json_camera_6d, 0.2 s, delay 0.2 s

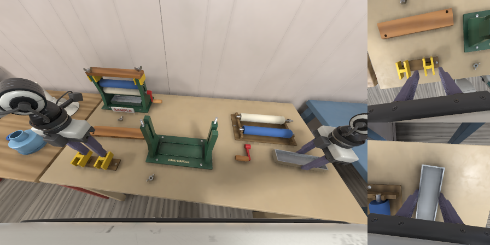R 527 166 542, 0 63 77, -22 75 -62, 57. L -335 110 456, 0 63 77, 99 9 -7, 58. Base. Camera 546, 0 -63 -77
{"right": {"position": [0.527, 0.166, 0.542], "rotation": [0.976, 0.169, -0.135, -0.217, 0.754, -0.620], "gripper": 0.057}, "left": {"position": [-0.335, 0.110, 0.456], "rotation": [0.112, -0.769, 0.629, 0.994, 0.086, -0.071], "gripper": 0.058}, "base": [0.000, 0.000, 0.000]}

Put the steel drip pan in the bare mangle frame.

{"right": {"position": [0.519, 0.152, 0.530], "rotation": [0.976, 0.168, -0.138, -0.218, 0.754, -0.620], "gripper": 0.047}, "left": {"position": [-0.335, 0.110, 0.456], "rotation": [0.112, -0.769, 0.629, 0.994, 0.086, -0.071], "gripper": 0.058}, "base": [0.000, 0.000, 0.000]}
